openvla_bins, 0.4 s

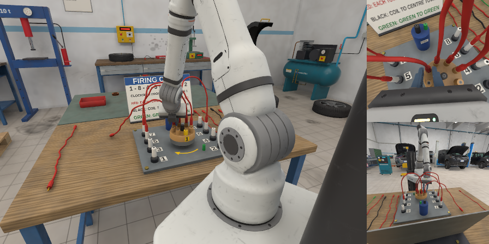R -46 -3 869, -1 46 89, 100 0 1, 22. Base. Camera 475, 0 -91 -40

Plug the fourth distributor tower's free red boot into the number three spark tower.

122 118 105 128 129 138 50 128 128 128
